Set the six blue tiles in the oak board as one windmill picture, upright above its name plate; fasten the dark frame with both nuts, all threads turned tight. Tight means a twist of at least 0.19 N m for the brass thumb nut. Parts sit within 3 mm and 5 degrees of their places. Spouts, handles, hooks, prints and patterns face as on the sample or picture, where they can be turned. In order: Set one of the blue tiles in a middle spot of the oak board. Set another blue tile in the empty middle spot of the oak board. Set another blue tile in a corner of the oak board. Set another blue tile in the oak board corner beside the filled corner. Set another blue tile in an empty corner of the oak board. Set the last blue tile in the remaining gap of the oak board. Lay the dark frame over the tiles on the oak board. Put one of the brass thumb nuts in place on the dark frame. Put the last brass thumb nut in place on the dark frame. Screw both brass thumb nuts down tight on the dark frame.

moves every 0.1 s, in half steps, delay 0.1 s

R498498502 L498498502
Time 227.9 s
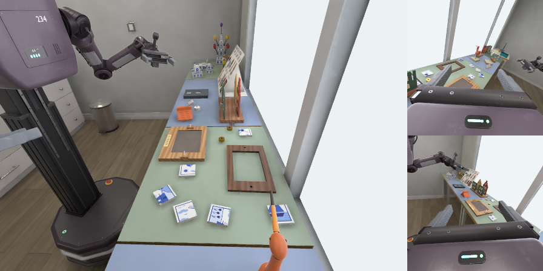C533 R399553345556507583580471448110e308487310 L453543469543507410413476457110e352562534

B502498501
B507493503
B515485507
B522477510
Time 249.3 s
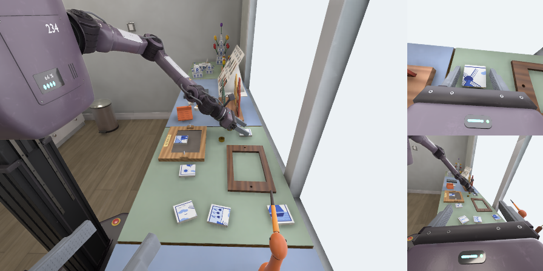C533 R470558286538507592589472466110e388492233 L546615438581559497496500400069e440530480

hold
hold
hold
hold
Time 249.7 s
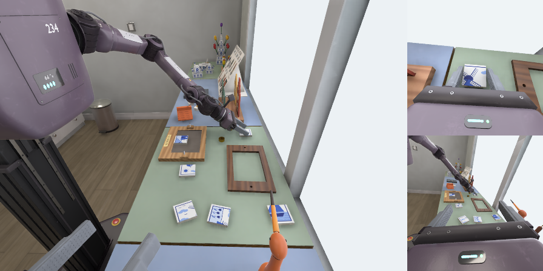C533 R470558286538507592589471466110e388492233 L546616438581559497496500400056e441530480

L498498500498500500492
hold
hold
L498490502
L496480501
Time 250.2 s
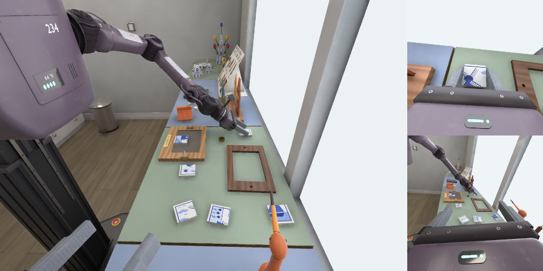C533 R470558286538507592589471466110e388492233 L546616438581559497496500400056e441530480

L492466499
L481456497
L460460491
L438470485
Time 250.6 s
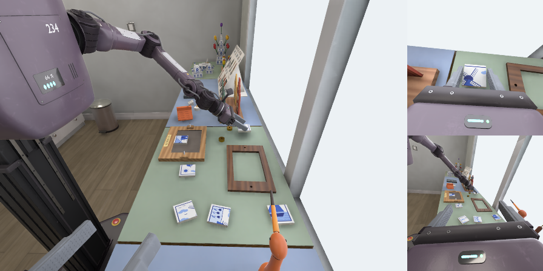C533 R470558286538507592589471466110e388492233 L543608437581559497496500400056e438527483

L421484478500502498500e467480520
L410494476
L406500475
L404502475
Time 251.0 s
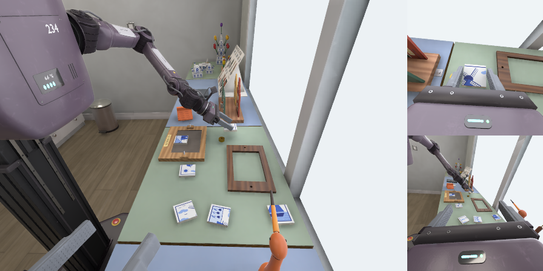C533 R470558286538507592589471466110e388492233 L525605432581558496495500400056e429522488

L404500475
L406500475
L406502475
L408506474500502500500
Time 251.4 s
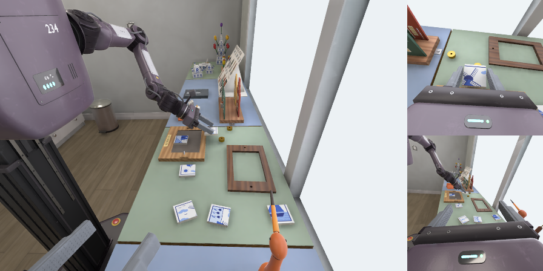C533 R470558286538507592589471466110e388492233 L504605426581558496495500400056e422522490

L423510480
L443514486
L466512492
L485508497
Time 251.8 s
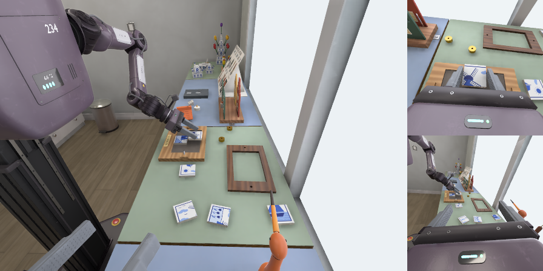C533 R470558286538507592589471466110e388492233 L488608422581559495494499400056e421525490

hold
L498502500
hold
hold
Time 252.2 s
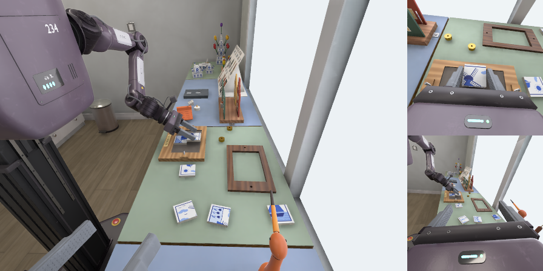C533 R470558286538507592589471466110e388492233 L487609422581558495494500400056e421527489

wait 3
L498500502
L498502502
L498506500
L498508500
L496508501
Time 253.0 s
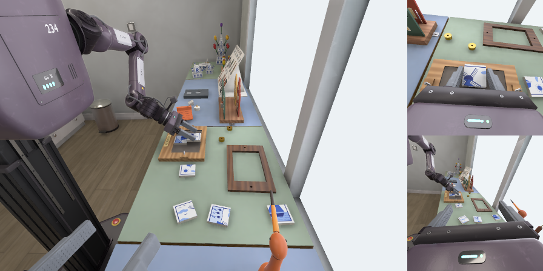C533 R470558286538507592589471466110e388492233 L488610422581558495494500400056e422528489

L494506501
L496506501
L498506500e513504494
L498504500e511504494
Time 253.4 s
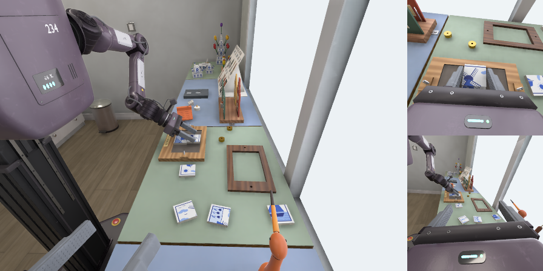C533 R470558286538507592589471466110e388492233 L487612422581558495495500400056e422529488

L500504500502500500500
hold
hold
hold
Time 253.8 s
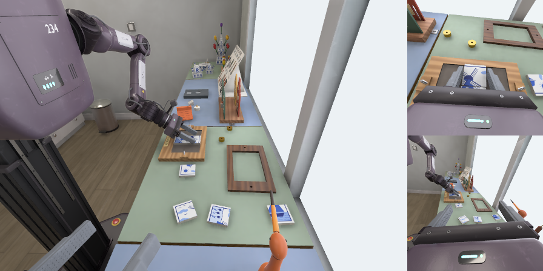C533 R470558286538507592589471466110e388492233 L487613422581558496495501400056e424529488

L498500502500500500510
L498500502500500500506
L498498500
L498498500
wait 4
L498492500
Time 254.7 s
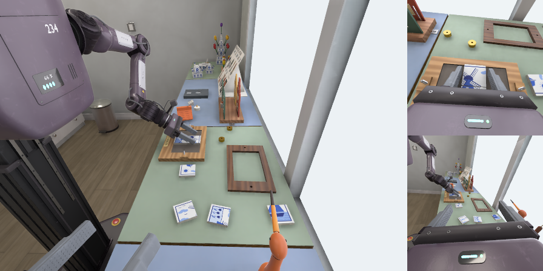C533 R470558286538507592589471466110e388492233 L487613422581558496495501400062e424529488

L498484500500500498507
L503472495
L508466486498498500500
L522474467
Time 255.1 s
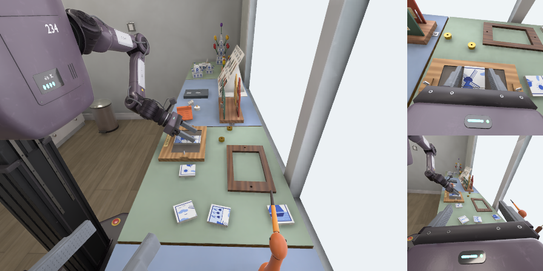C533 R470558286538507592589471466110e388492233 L488609421581558496495500400067e423528488

L537484446500498500500
L548492428
L554498419500498500500
L557500414
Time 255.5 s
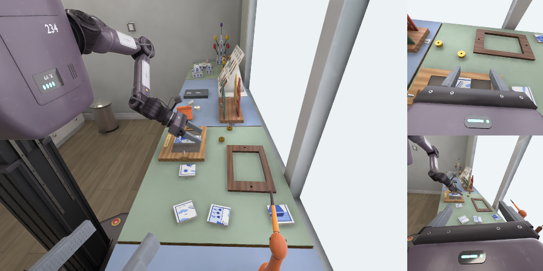C533 R470558286538507592589471466110e388492233 L495605410581558497496500400069e431534484

L555498414500498500500
L556496416
L556498416500498498500
L554500417
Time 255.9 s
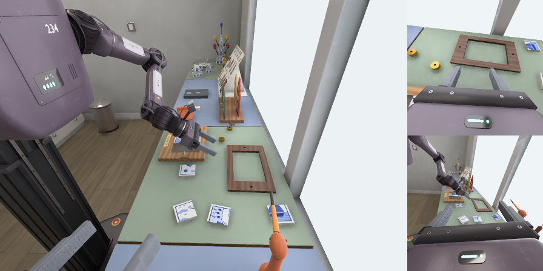C533 R470558286538507592589472466110e388492233 L509605391581558498498500400069e444544471

L555498414500498500500
L556498416
L554498417498498500500
L554498417498498500500
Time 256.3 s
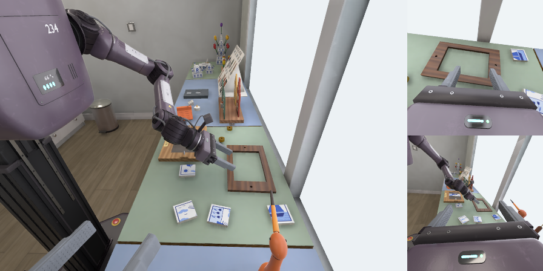C533 R470558286538507592589472466110e388492233 L522605371582558500500501400069e452553454

L556498416500498500500
L556498416500498500500
L556498416
L556500416500498498500
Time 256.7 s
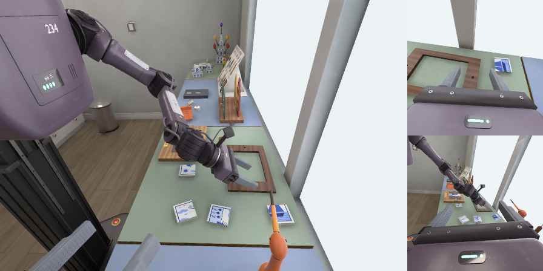C533 R470558286538507592589472466110e388492233 L535606352581558502502501400069e457559433

L554506421
L544512433498500498500
L534516451498500498500
L519512472
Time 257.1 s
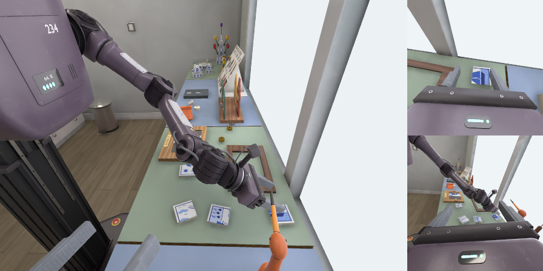C533 R470558286538507592589472466110e388492233 L547608335581558503504501400069e459558411

L508508490
hold
L498498502500500500500
L498498502
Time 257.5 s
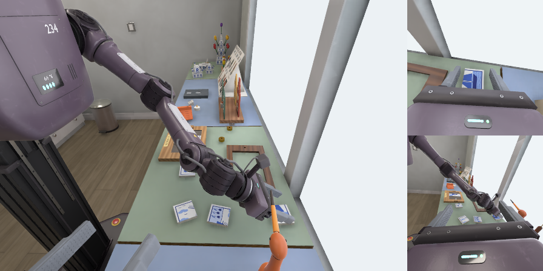C533 R470558286538507592589471466110e388492233 L550610331582558503504500400069e459556404

hold
hold
hold
hold
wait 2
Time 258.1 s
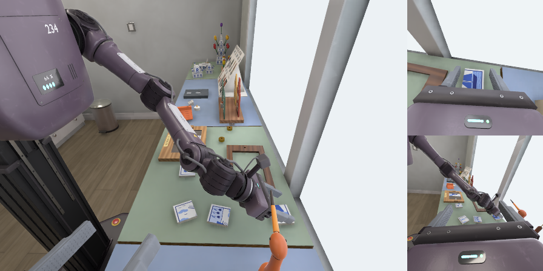C533 R470558286538507592589472466110e388492233 L550610331582558503504500400069e459556404

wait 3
L497508505500504500500
L495520505500506500500
L495524505
L496522503500502498481
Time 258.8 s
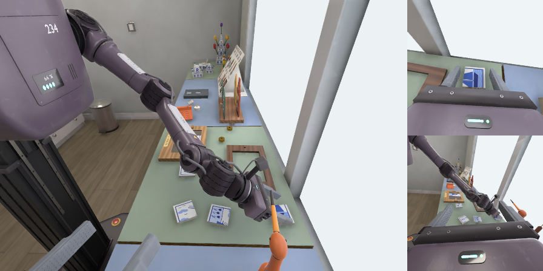C533 R470558286538507592589471466110e388492233 L550613331582558501501500400069e459557404

L498514500
hold
L498498502
hold
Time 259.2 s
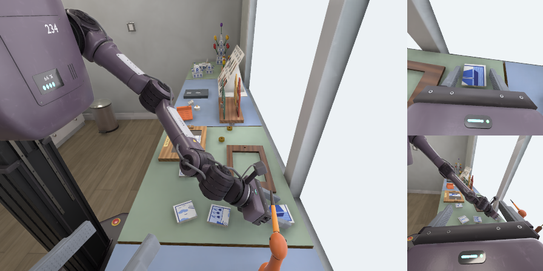C533 R470558286538507592589472466110e388492233 L549616331582557501501500400068e458557403

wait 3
L498498502500500500491
hold
hold
L498490502
L496478503
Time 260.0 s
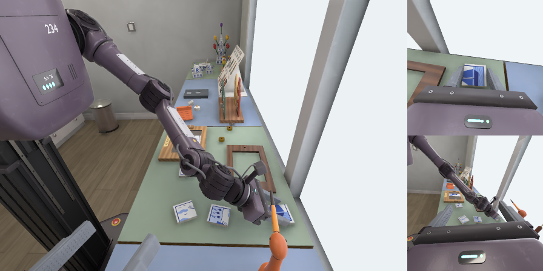C533 R470558286538507592589471466110e388492233 L550616331582557501501500400056e458557403

L496460503e502500512
L493450507498504500500e503502526
L479454520500514500500
L468462534500524500500
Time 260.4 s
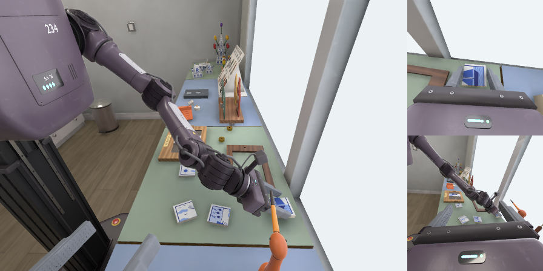C533 R470558286538507592589471466110e388492233 L548607332582558498498500400056e459558408

L452476550500530500500
L442488558500536500500
L436496561500538498500
L436496561500536498500
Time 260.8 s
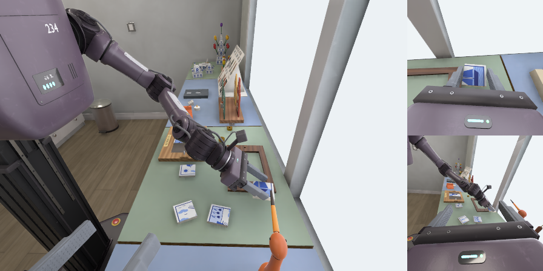C533 R470558286538507592589471466110e388492233 L538603343579558479474500404056e456560432

L436498561500536500500
L436500561498536502500
L434500561498536500500
L434500561500538500500
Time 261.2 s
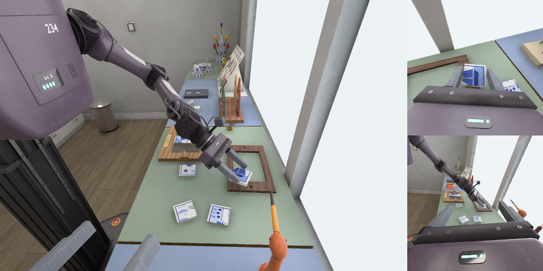C533 R470558286538507592589471466110e388492233 L524603356570557458449500414056e446557457

L436500563500538500500
L436500563500536500500
L434500561500536500500
L436500561498538502500
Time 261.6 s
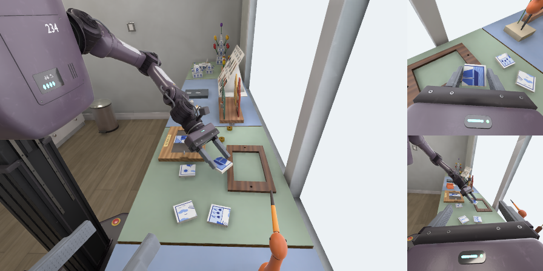C533 R470558286538507592589471466110e388492233 L509602370557557440427501432056e436545475

L436500563498538502500
L436500563500536500500
L436500563500536500500
L436500563498536500500
